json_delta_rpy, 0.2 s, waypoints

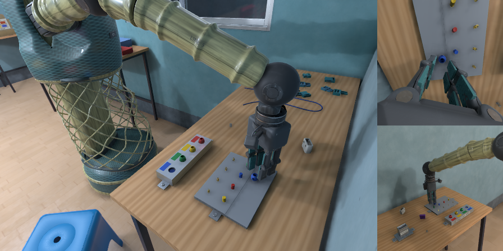R 945 -597 50, 0 0 -100, -68 74 0, 28. Camera 889 -1018 465, -25 78 -57, 96 25 -7

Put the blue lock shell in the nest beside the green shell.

{"arm": {"position": {"x": 0.2, "y": 0.1, "z": 0.0}, "rotation": {"roll": 0.0, "pitch": -0.2, "yaw": -0.1}}}
